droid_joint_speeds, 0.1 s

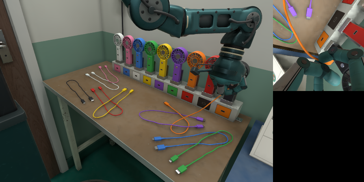R joints 39 31 60 -12 -104 -41, 465 -299 132, 38 -1 -92, 92 1 38, 15, tips 0 29 104, 8 5 133, -8 4 133. Torso joints 843. Base. Camera -111 -419 439, 64 58 -50, 68 -73 1

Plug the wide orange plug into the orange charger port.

[0.00, -0.01, 0.02, 0.00, -0.01, 0.00, 1.00, 0.000, 0.000, 0.000, 0.000, 0.000, 0.000, 0.000, 0.000, 0.000, 0.000, 0.000, 0.000, 0.00]
